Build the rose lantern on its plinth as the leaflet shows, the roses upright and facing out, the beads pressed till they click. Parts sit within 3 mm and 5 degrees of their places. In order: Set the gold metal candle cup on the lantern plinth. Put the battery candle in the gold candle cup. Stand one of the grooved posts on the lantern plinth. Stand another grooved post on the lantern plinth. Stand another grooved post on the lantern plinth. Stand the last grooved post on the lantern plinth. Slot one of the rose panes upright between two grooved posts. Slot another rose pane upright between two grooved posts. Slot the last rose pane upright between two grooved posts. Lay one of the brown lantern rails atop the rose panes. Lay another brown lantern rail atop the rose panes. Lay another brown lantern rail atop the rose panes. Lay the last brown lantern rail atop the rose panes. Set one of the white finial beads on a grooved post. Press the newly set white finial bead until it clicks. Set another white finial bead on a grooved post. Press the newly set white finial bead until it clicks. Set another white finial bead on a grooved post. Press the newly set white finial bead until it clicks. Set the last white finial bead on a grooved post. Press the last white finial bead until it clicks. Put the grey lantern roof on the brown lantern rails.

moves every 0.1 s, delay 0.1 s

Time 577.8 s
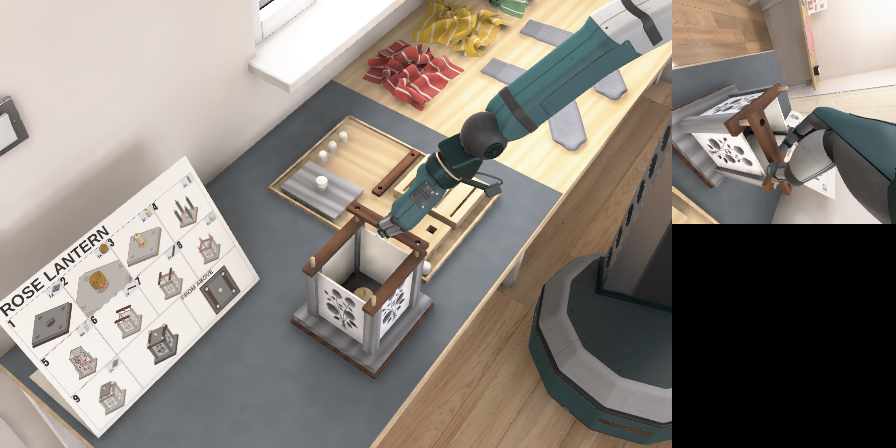C550 R523744453458585534440502420009t516529624i515563625m507544569e630649482

R500505500
hold
hold
hold
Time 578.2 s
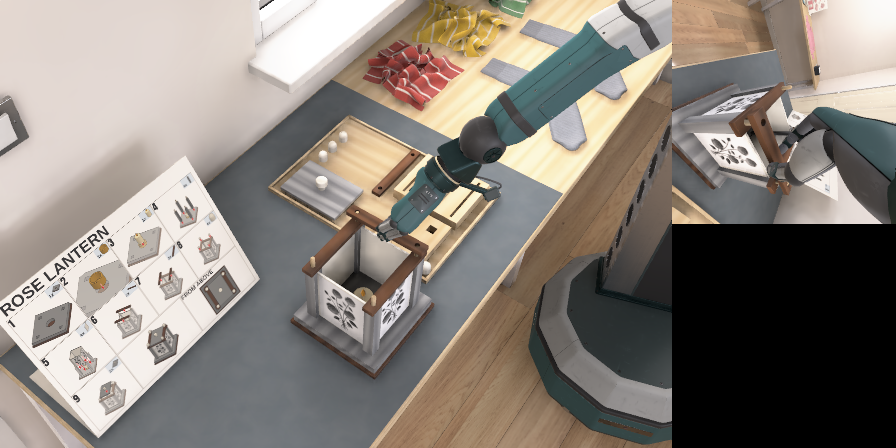C550 R523746453458584534440502420009t516529624i515563625m507544569e630650482

R501503500
R501506500
R501508500
R500507500
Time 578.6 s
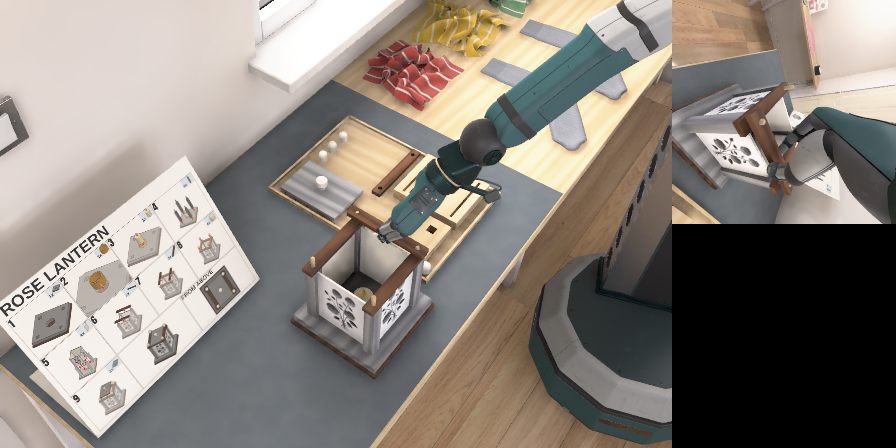C550 R523748453458584534440502420009t516529624i515563625m507544569e629651482

R500506500
R500505500
hold
hold
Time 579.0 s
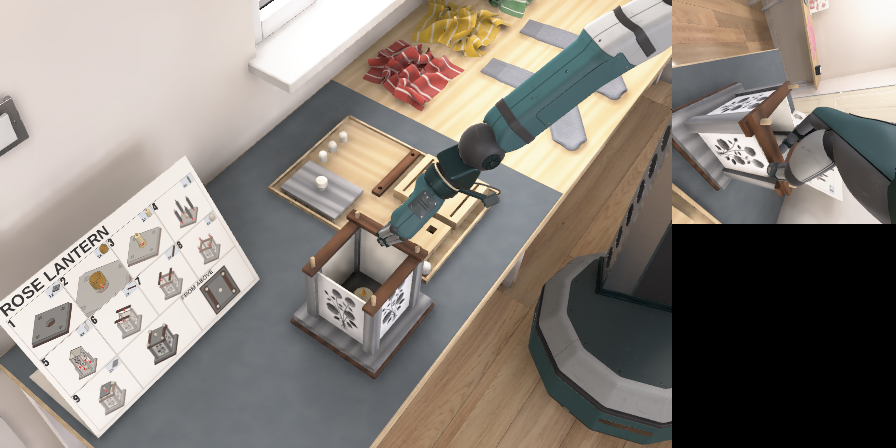C550 R523750453458584534440502420010t515529625i515563626m507544569e629653482

hold
Rt499502500i500498500
Rt501500500i500499500
Rt500498500i500502500
Rt500496500i500504500
Rt500494500i500507500m500500501
Rt500496500m500500502
Rm500499503
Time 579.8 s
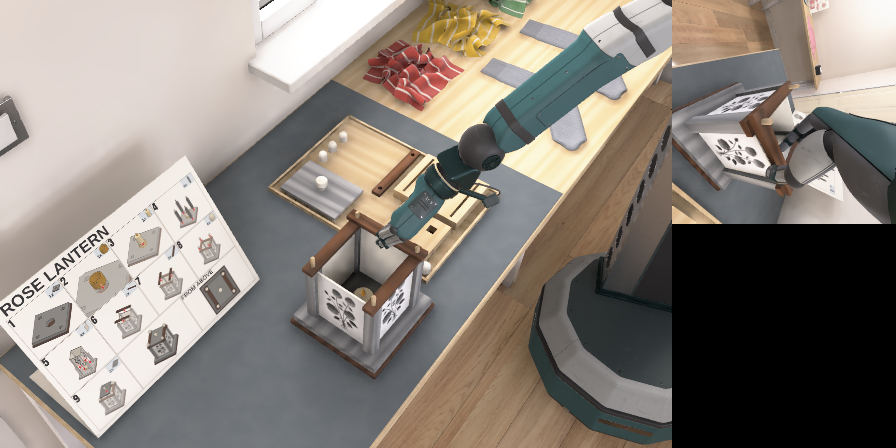C550 R523750453458584534440502420018t515523625i515569626m507544570e629653482

Rm500499503
Rm499500502
Rm499500502
Rm500501502
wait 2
R500494501
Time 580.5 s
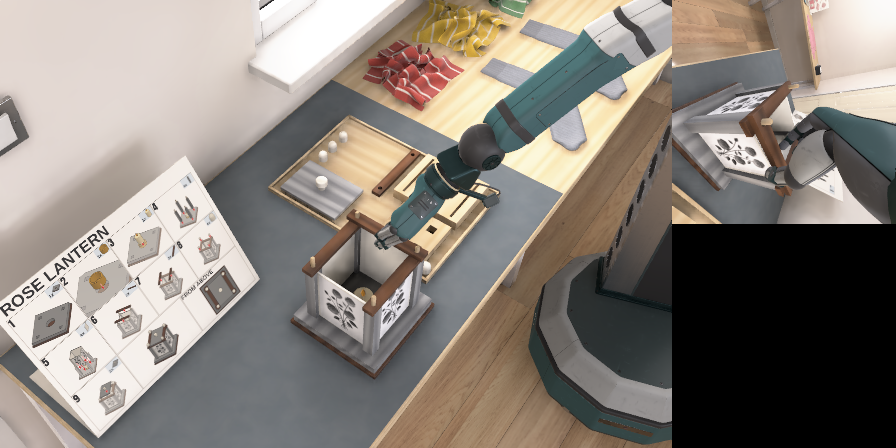C550 R523750453458584534440502420019t515523624i515571626m507544574e629653482

R501488504
R502484516500502500500
R504483530500504500500
R505487542500506500500
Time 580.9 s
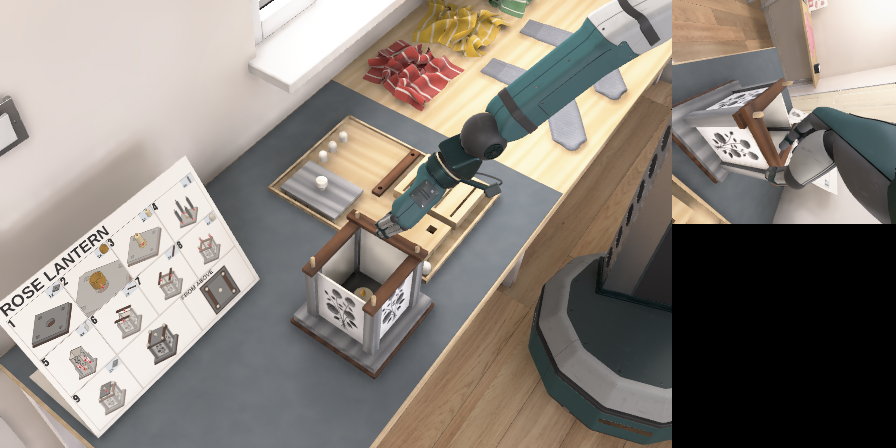C550 R524744460459584535438502422019t515523624i515571626m507544574e630646485

R506494549500507500500
R506499552500507500500
R506500554500508501500
R506499555500508501500
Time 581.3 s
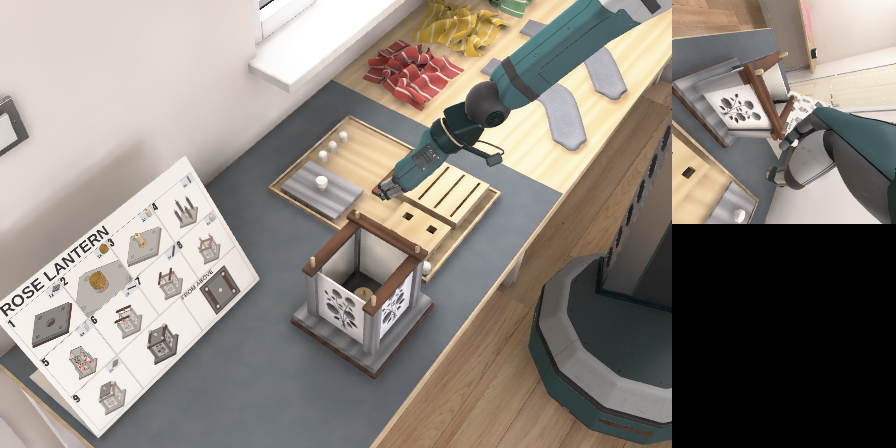C550 R526743480462584539430501429019t515523624i515571626m507544574e631639494

R506499555501508500500
R505500554501508500500
R505500555501508500500
R506501555501508500500
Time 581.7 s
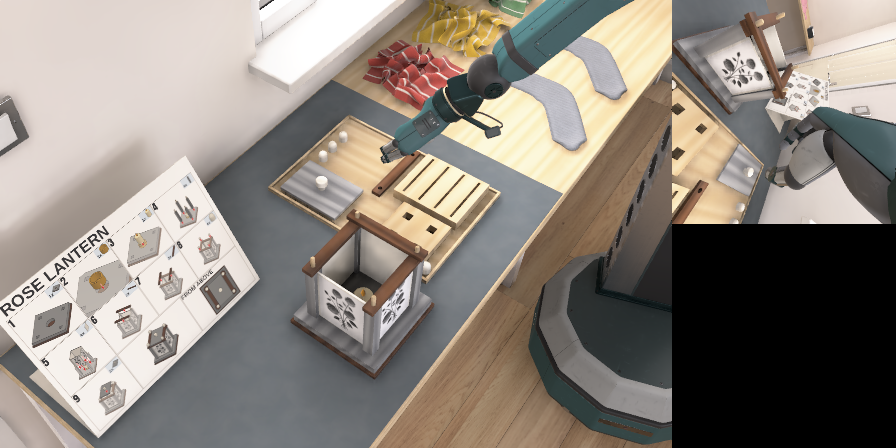C550 R529742503467584543422501437019t515523624i515571626m507544574e631636503

R506500555500508500500
R506500554500509500500
R506499554500509501500
R506499555501508501500
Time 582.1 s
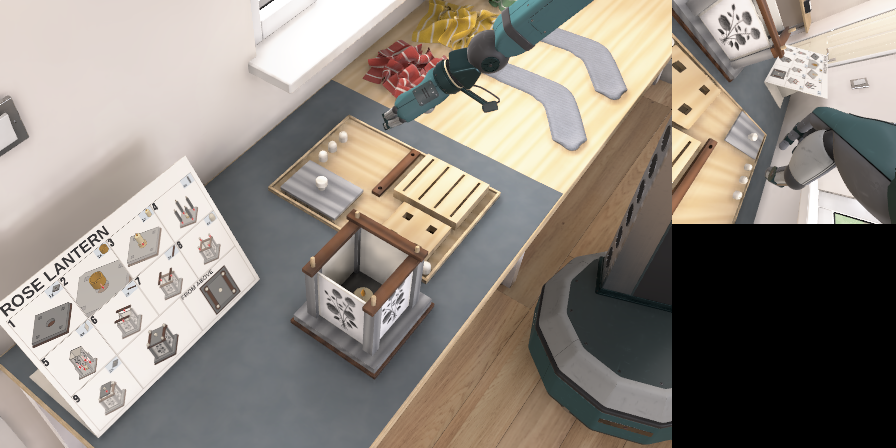C550 R531742525472583547415501448019t515523624i515571626m507544574e632635513

R506500555501508500500
R506500555501508500500
R506500554501508500500
R507500554500508500500
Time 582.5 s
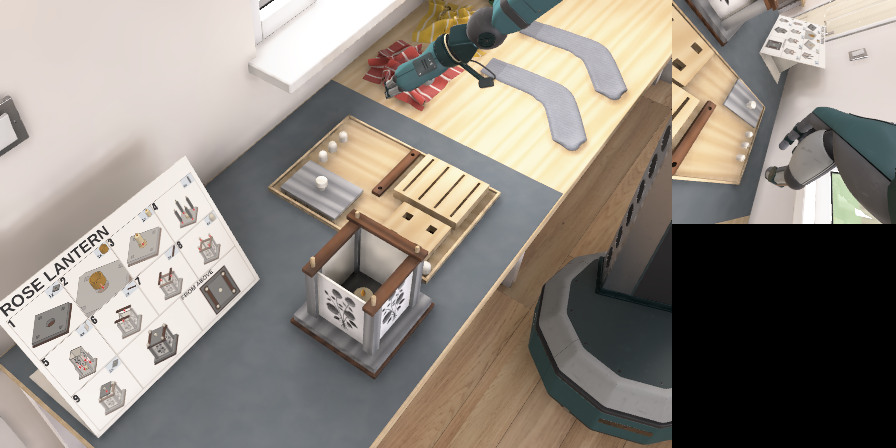C550 R533742547477583551409501458019t515523624i515571626m507544574e633636522

R507500554500509501500
R506501554501508501500
R506504552501507500500
R505509544501506500500
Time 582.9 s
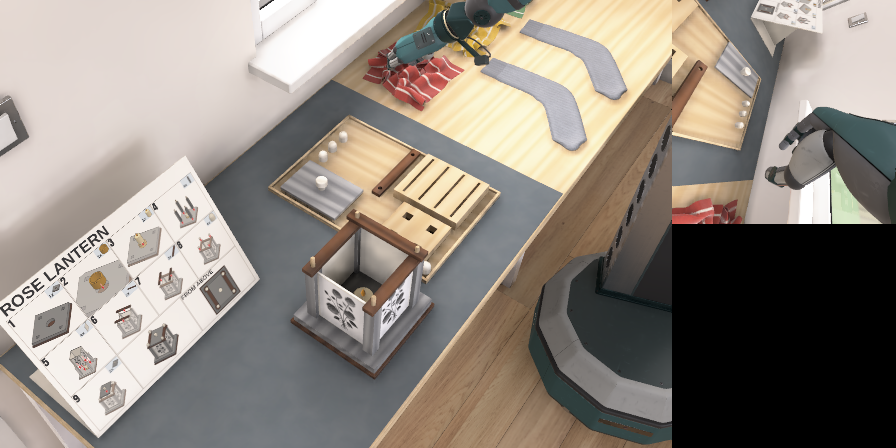C550 R536743569483582554405501468019t515523624i515571626m507544574e634640532

R505515534500505500500
R503516520500503501500
R502514509
R500508503
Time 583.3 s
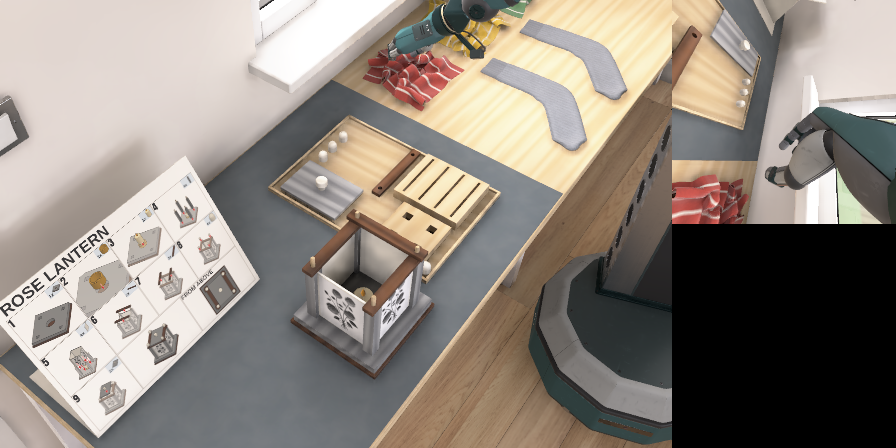C550 R537749579485582555404500473019t515523624i515571626m507544574e633646536

R500503501500500500500
hold
hold
hold
B503500499
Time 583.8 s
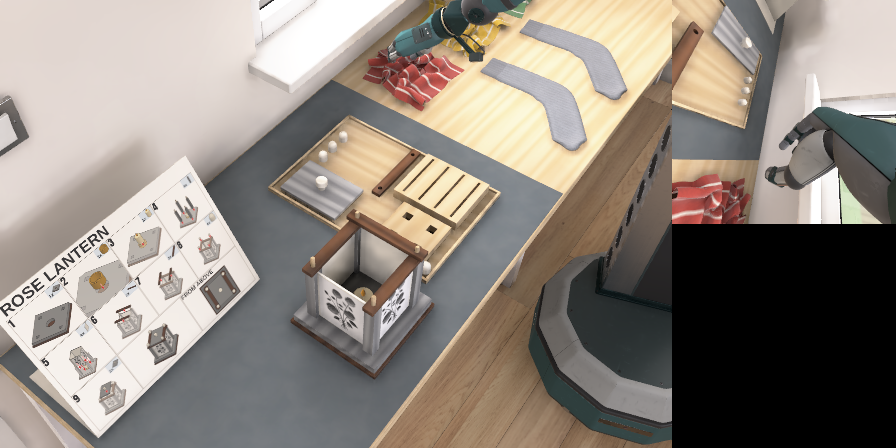C550 R537750579485582555404501473019t515523624i515571626m507544574e633646536

B508500496
B514500493
B520500490
B526500488
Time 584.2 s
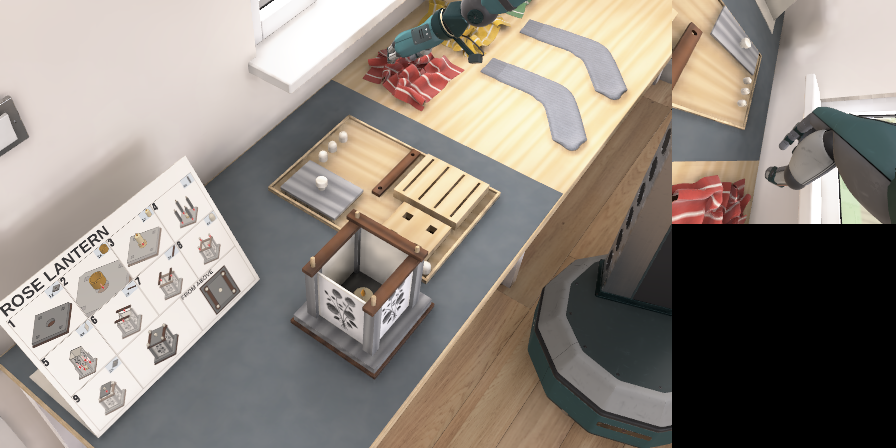C550 R536750577486582555403501475019t515523624i515571626m507544574e632646533

B532500485
B537499482
B542499479
B547499478
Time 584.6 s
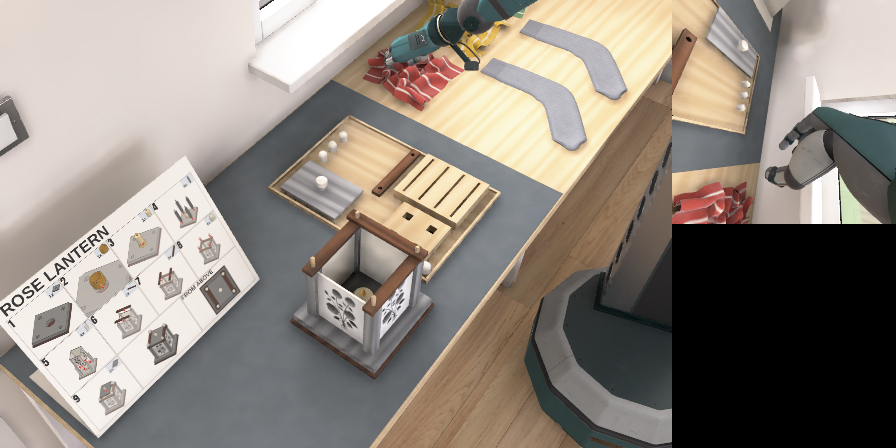C550 R535750573489582556402501480019t515523624i515571626m507544574e628646523

R500500500 B552499476
B557499473
B561498470
R500500500 B564498468
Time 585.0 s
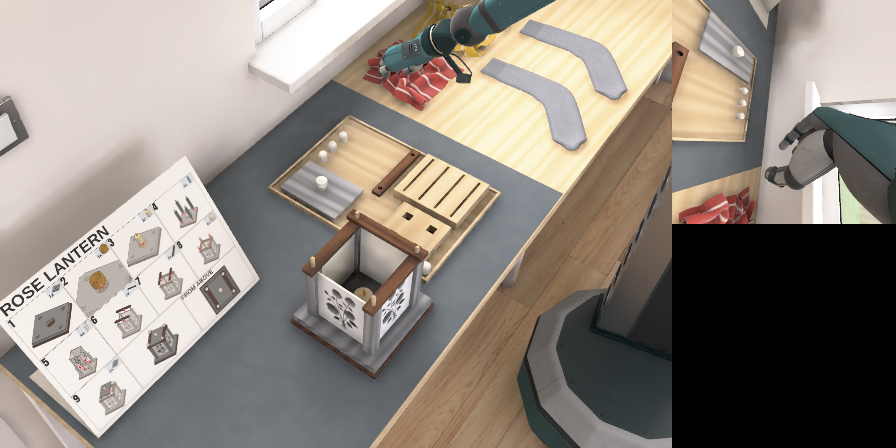C550 R531750564494582556401501488019t515523624i515571626m507544574e620646508

B567498467
B570498468
B572498465
B574497464
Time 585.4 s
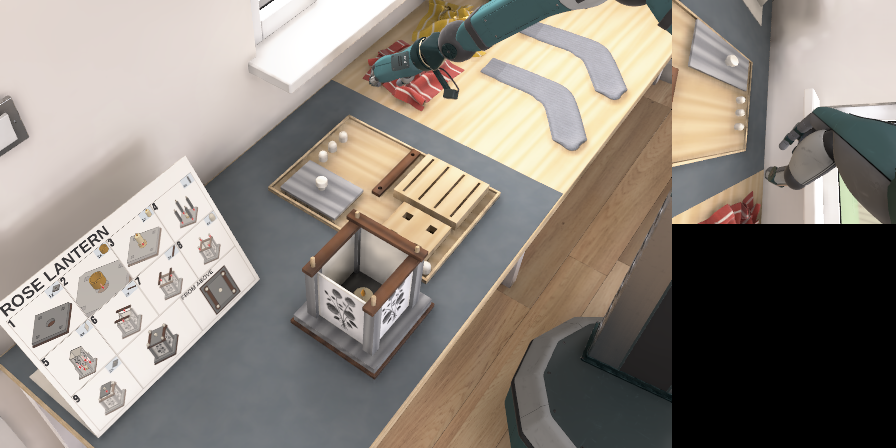C550 R526750555499582557400501498019t515523624i515571626m507544574e609646490

B575497463
B577497464
R500500500 B577497464
B577497463
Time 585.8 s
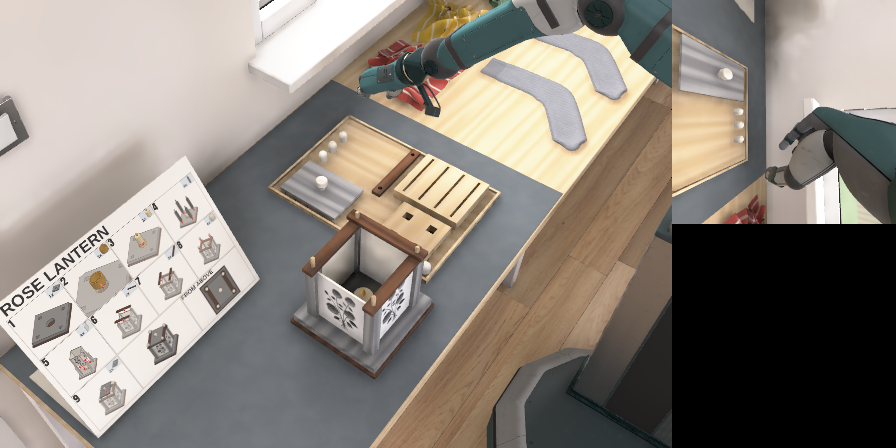C550 R520750545506582557400501509019t515523624i515571626m507544574e595646472

B577497464
R500500500 B575497465
B574497465
B572498466
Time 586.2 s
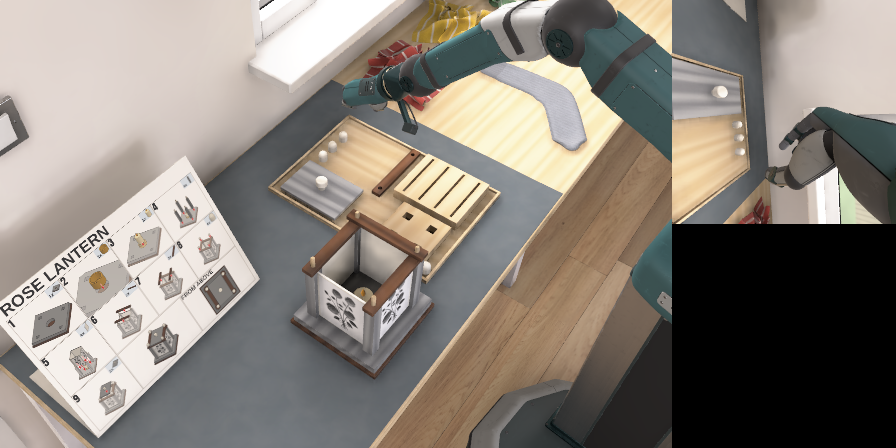C550 R513750536512582556402501520019t515523624i515571626m507544574e579646455

B570498467
B567498467
B565498468
B561498471
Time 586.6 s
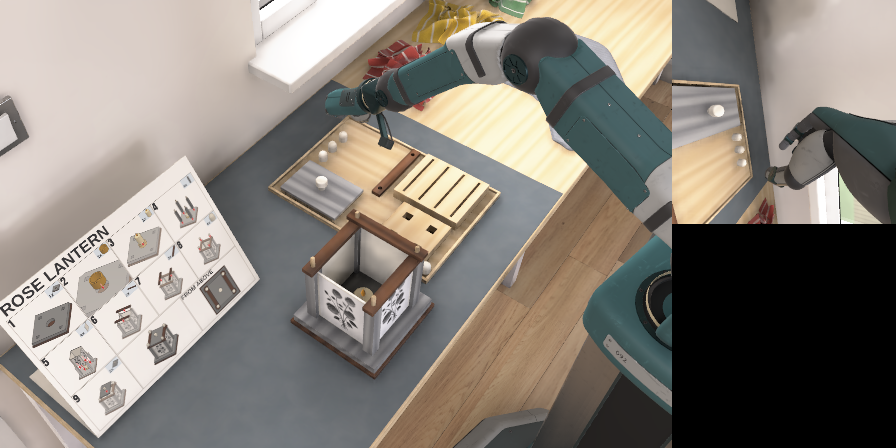C550 R505750529517582554404501529019t515523624i515571626m507544574e563646441

B557498473
B552498475
B547499478
R500500500 B542499481
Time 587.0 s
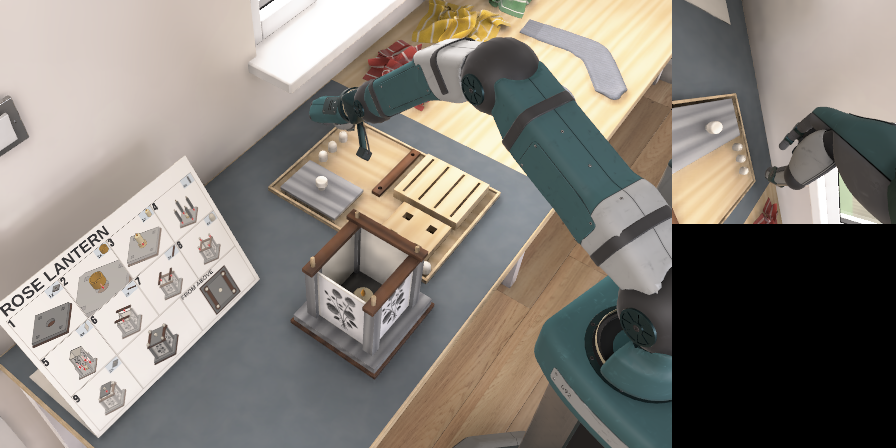C550 R499750524521582553407501536019t515523624i515571626m507544574e550646432

B537499482
R500500500 B532499484
B527499488
B521499492
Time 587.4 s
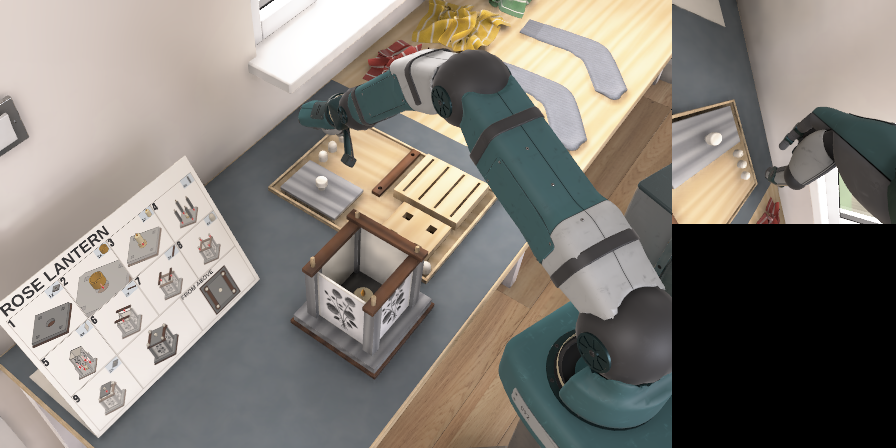C550 R494750521524582552409501541019t515523624i515571626m507544574e542646427

B515499494
B509500496
hold
hold
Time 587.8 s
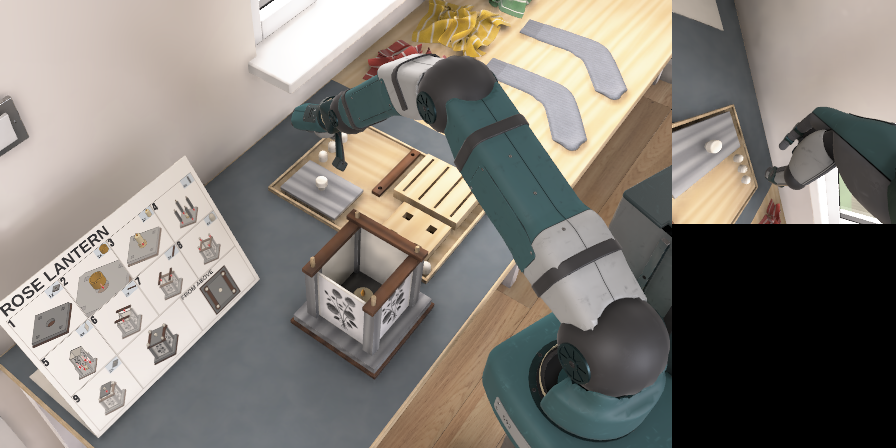C550 R492750519524582551409501541019t515523624i515571626m507544574e539646425

hold
hold
hold
hold
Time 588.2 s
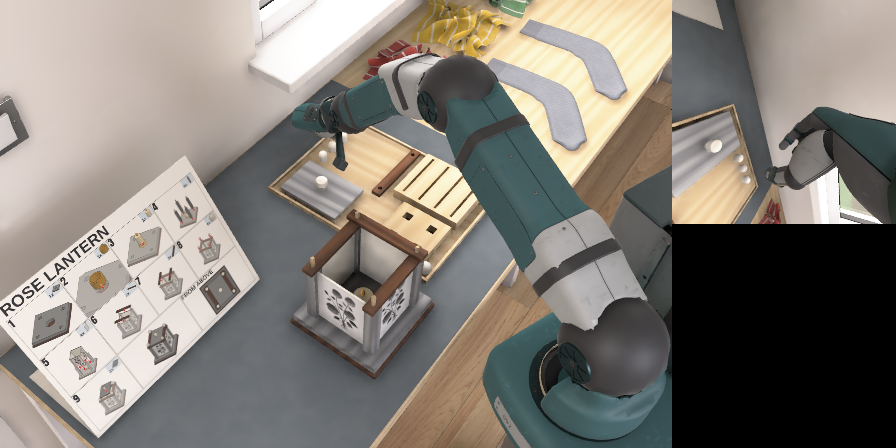C550 R492750519524582551409501542019t515523624i515571626m507544574e539646425

hold
hold
hold
R504498501500501500500
R509498503t500501500i500498500
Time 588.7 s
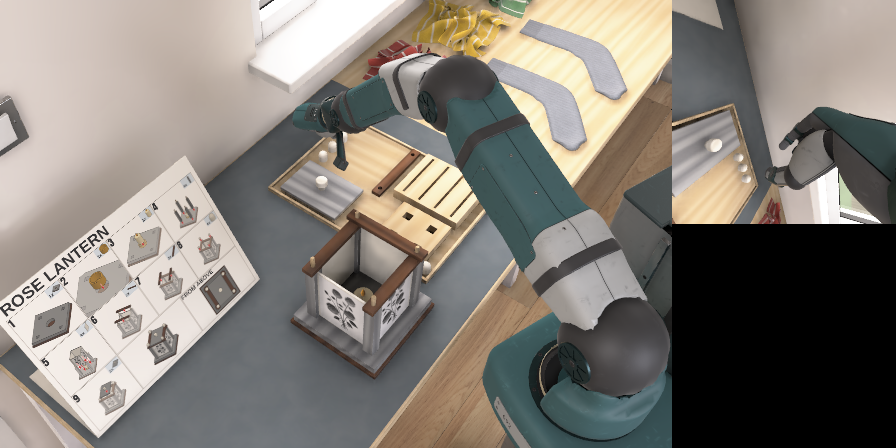C550 R493750520524582551409501542019t515523624i515571626m507544574e539646425

R520508507500503500500t500504499i500495499m500500498
R530520511500505500500t500501500i500499500m499500500
R536530514500506500500t500501500i500499500
R538534515500506500500m500500501
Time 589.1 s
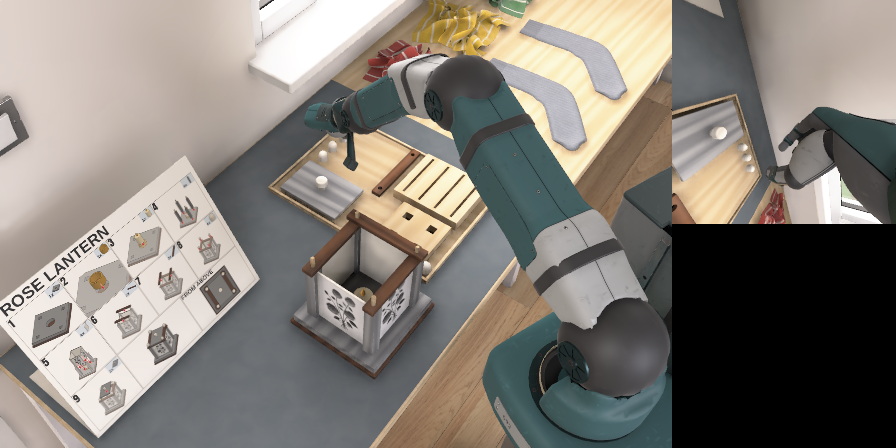C550 R502755523527582550412501547016t515525624i515568625m506544574e543651429

R538536514500506500500
R539537514501506500500
R538538513501506500500
R536537513500506500500
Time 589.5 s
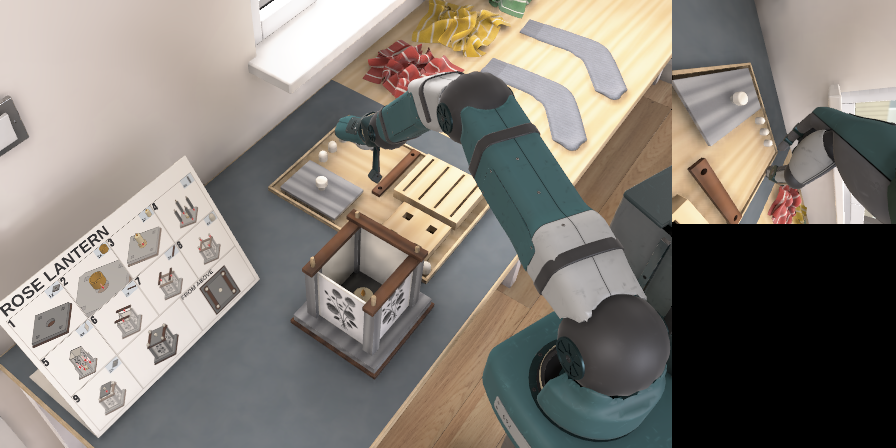C550 R518770529531582547416501554016t515525624i515568626m506544574e549664434

R531533511500505500500
R526528509501504500500
R517521506501503500500
R511515504
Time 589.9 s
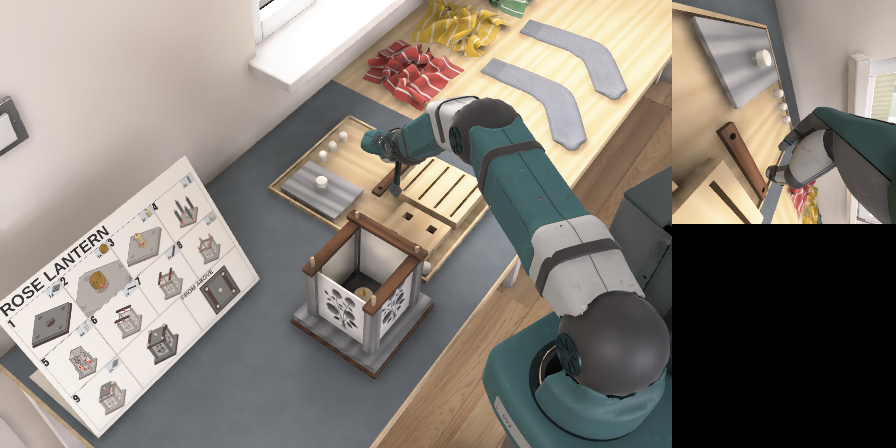C550 R530784534535582545420501560016t515525624i515568626m506544574e554676436

R505507502
hold
R500500500
hold
hold
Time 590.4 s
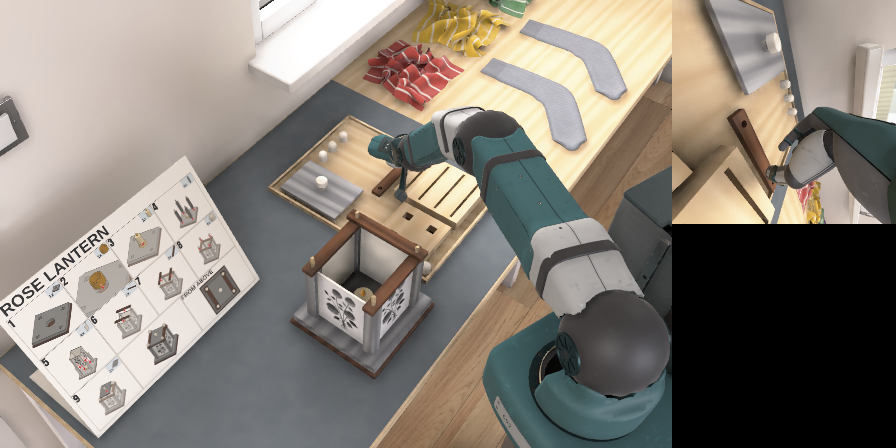C550 R532786534535582545421500561016t515525624i515568626m506544574e555678436

R500502499
R500505499
R500509500
R499512500
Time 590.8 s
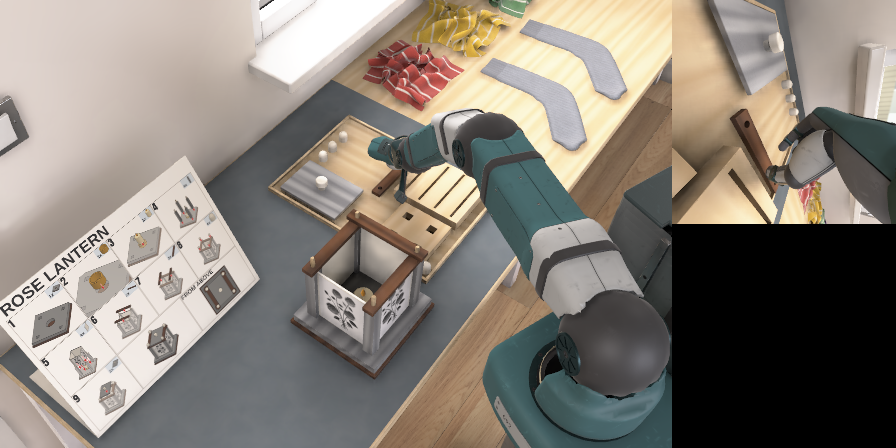C550 R532789534535582545421501561016t515525624i515568626m506544574e555680436

R499510500
R499508500
R497504503
R494502505
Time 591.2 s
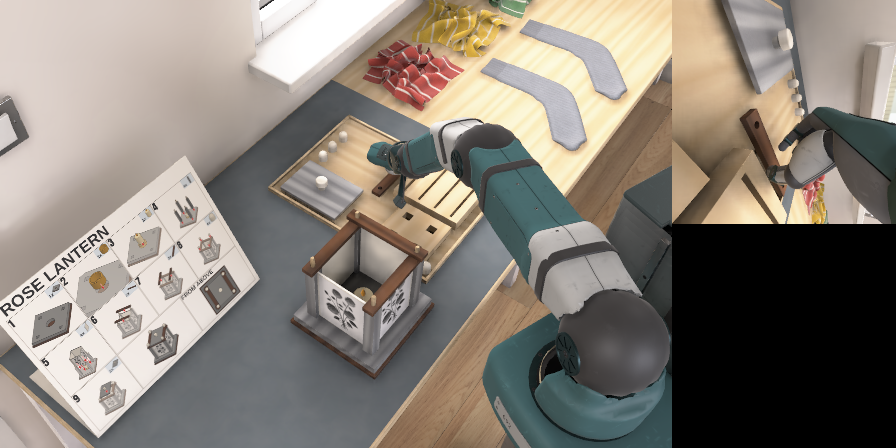C550 R531792535535582545421500561016t515525624i515568626m506544574e555685435

R492500506
R492500505500500501500
R494500503
hold
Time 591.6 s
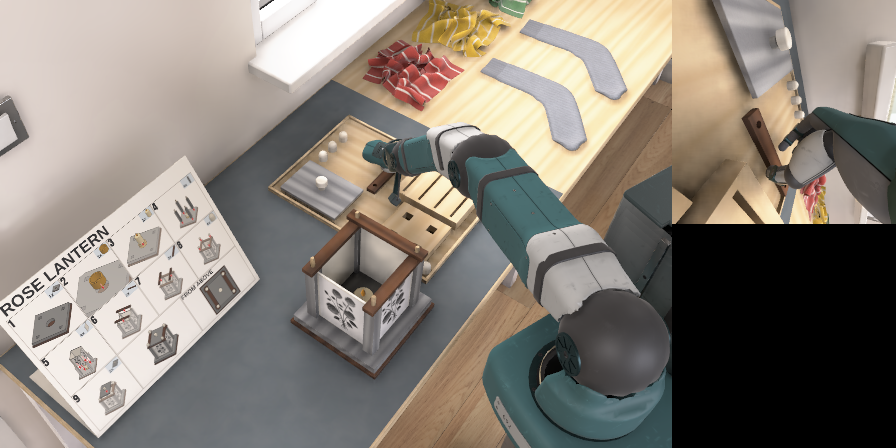C550 R529792537534583545420500561016t515525624i515568626m506544574e554689434

R500502499
R502504499t500505500i500495500
R502505499
R502504499t500505500i500494500
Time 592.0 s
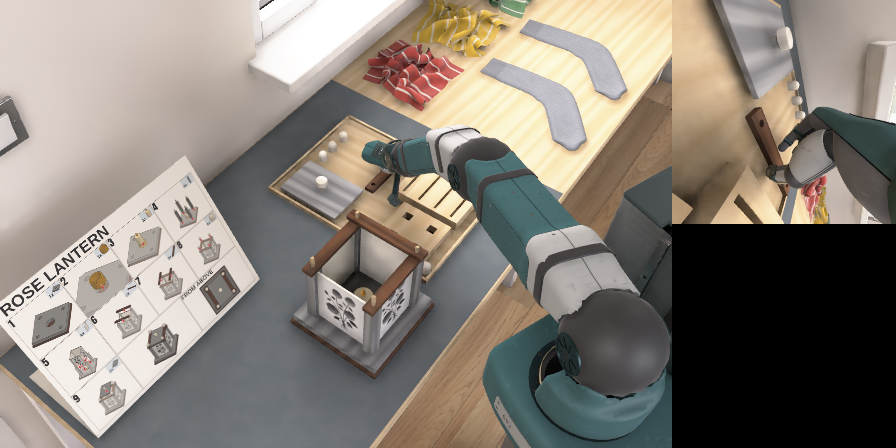C550 R529793537534583545421500561011t515528624i515565626m506544574e554690434

Rt500504500i500494500
Rt501505500i501493500
Rt501502499i501495498
R501503499t501507498i501491497m500500498
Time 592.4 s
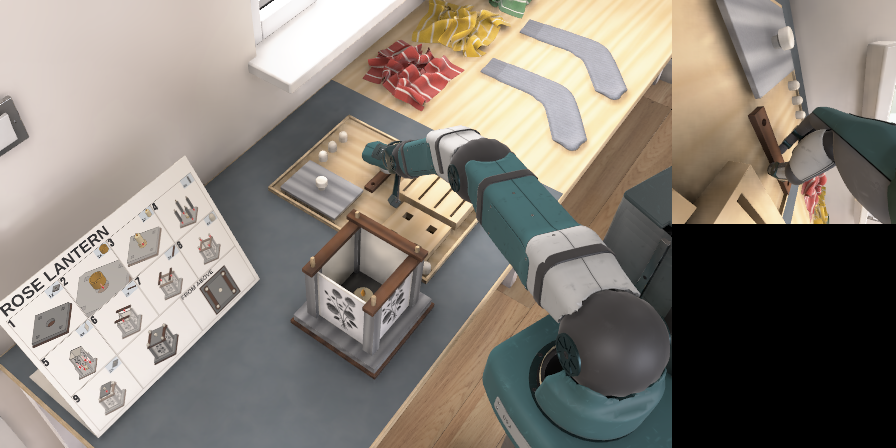C550 R529793537534582545421499561009t515530625i515563626m506544574e554690434

Rt501511496i502487495m500500497
Rt502512496m500500497
Ri502487496m500500497
Rm500500497
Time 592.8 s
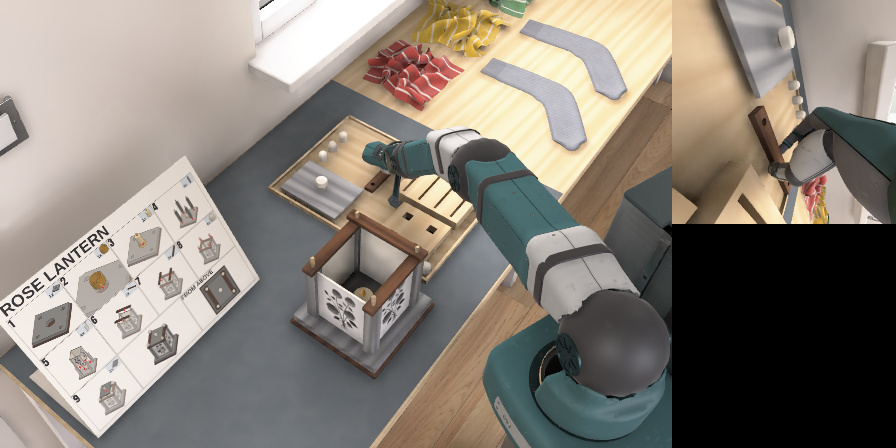C550 R529793537534582545421499561008t515531624i515562625m507544571e554690434

Rm500500497
hold
R501501499t501510498i502489497m500500497
R501496499t501508499i502491498m500500497
R501488499t500506499i501492498m500500497
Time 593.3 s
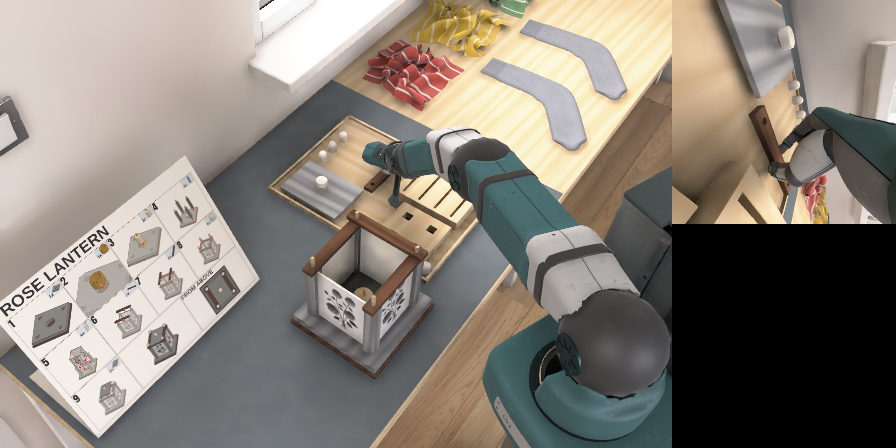C550 R529793536534583545421500561008t515530624i516562626m507544566e554689434

R499473498500499499500t500503499i500496499
R496461495m500500501
R492455487500498500500m500500502
R487454479500497500500m500500503
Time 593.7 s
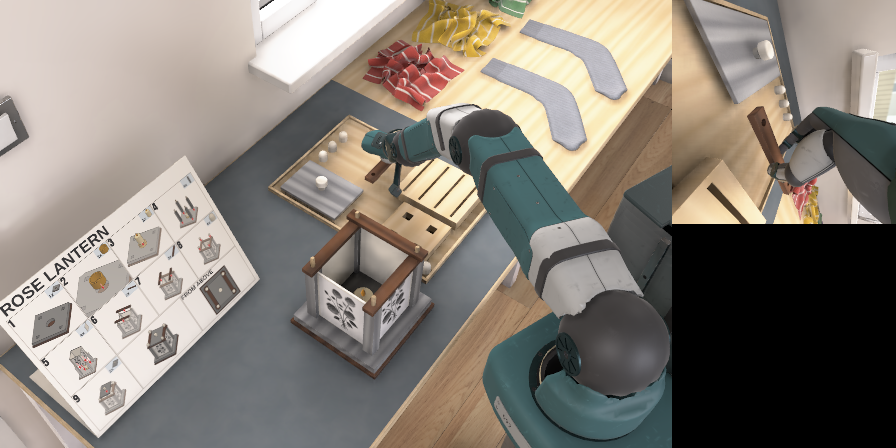C550 R527779534534582546419500559009t515529624i515562626m507544566e553671435

R482459471499496500500
R477467465499495500500
R474476460499494500500
R472483457499493500500
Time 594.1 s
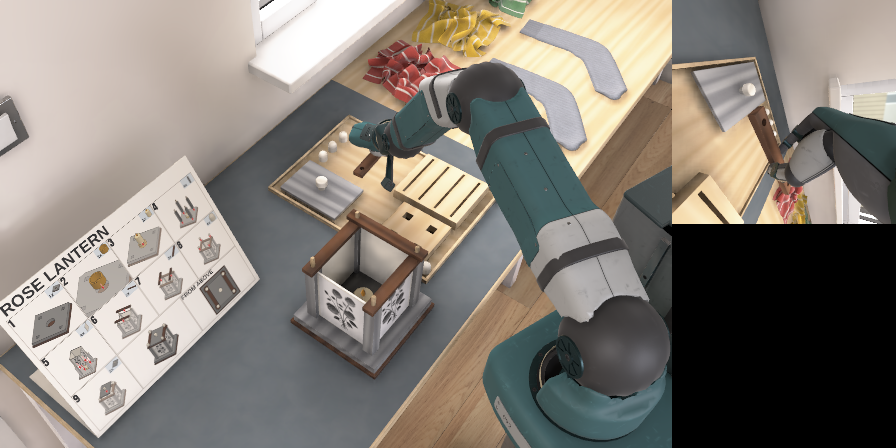C550 R518765520530582548415500553009t515529624i515563626m507544568e548650430

R471488455499493500500
R470491454500493500500
R470493454500492500500
R470493454499492500500
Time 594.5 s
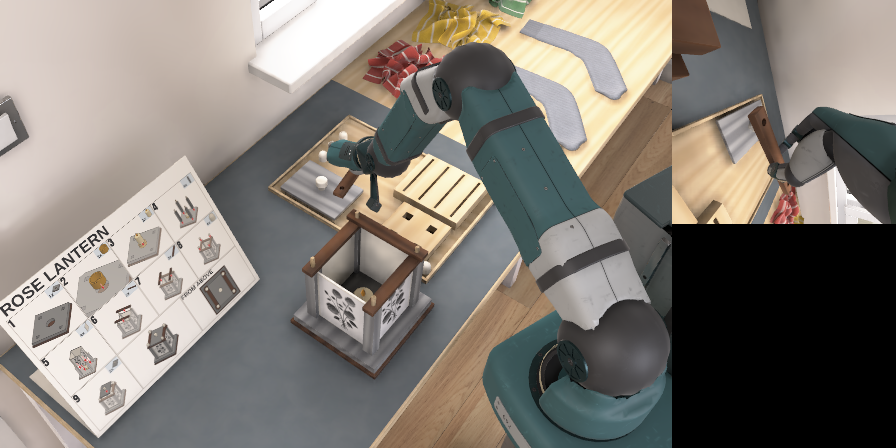C550 R507761501525582552410500544009t515529624i515563626m507544568e541640424

R470492454499492500500
R469492454500491500500
R469493454500491500500
R469493454499491500500
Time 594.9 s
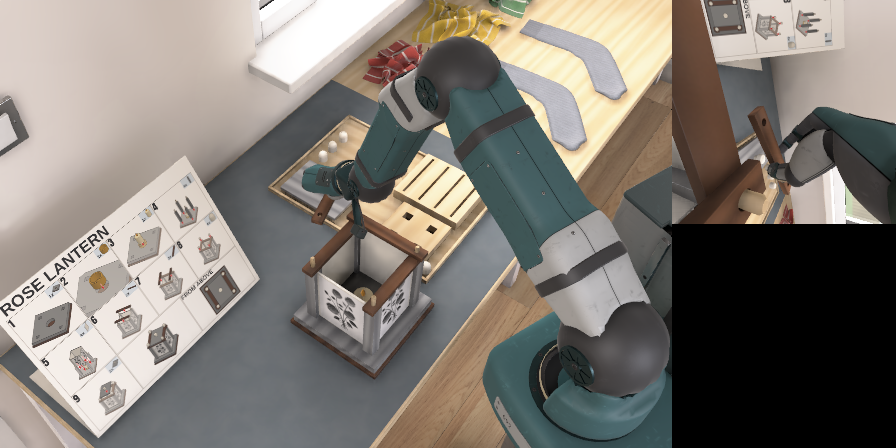C550 R494757482518582554405500532009t515529624i515563626m507544568e535633416

R470493454499490500500
R470493453500490500500
R470493453500490500500
R469492454500490500500
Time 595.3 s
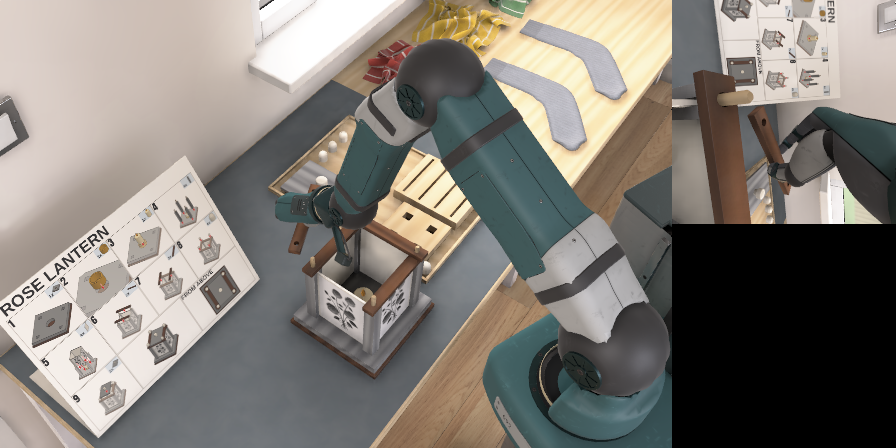C550 R482754463510582556402500518009t515529624i515563626m507544568e528627407

R470493454500490500500
R469493454500489500500
R469493453499489500500
R470492453499489500500
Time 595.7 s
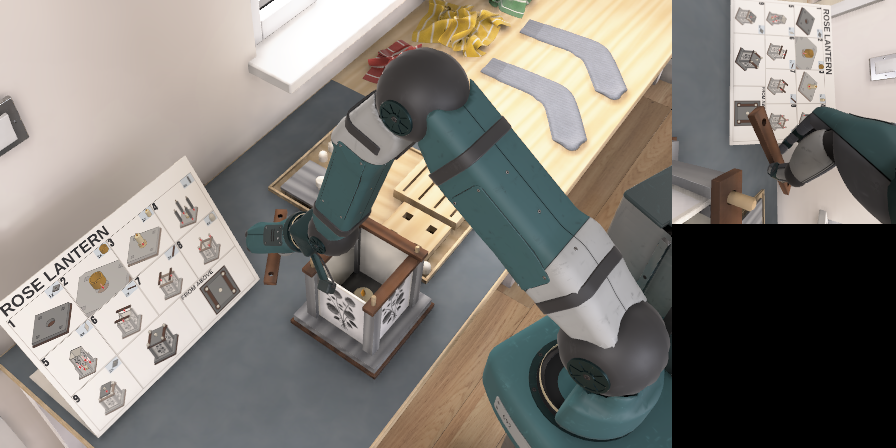C550 R470751444501582557400500503009t515529624i515563626m507544568e523624397

R470492454500489500500
R470493454500489500500
R469493453500489501500
R469492453499489501500
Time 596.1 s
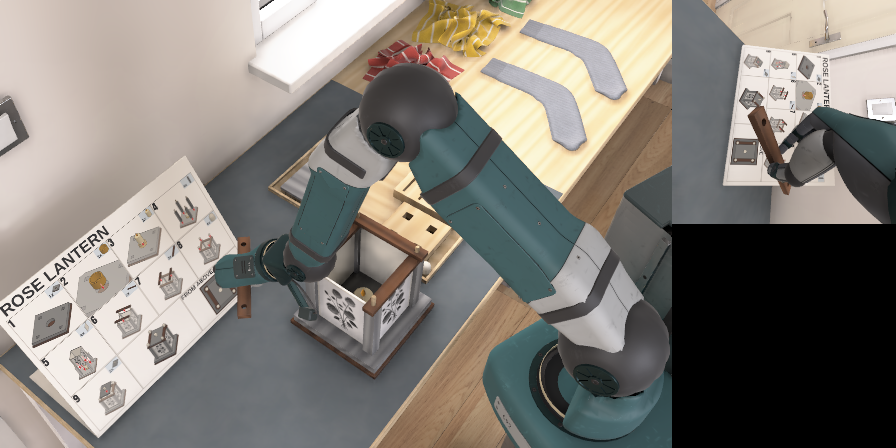C550 R457748425492582557401500487009t515529624i515563626m507544568e518621387

R470492453499489500500
R470492453500489500500
R469493453500489500500
R470493453500489500500
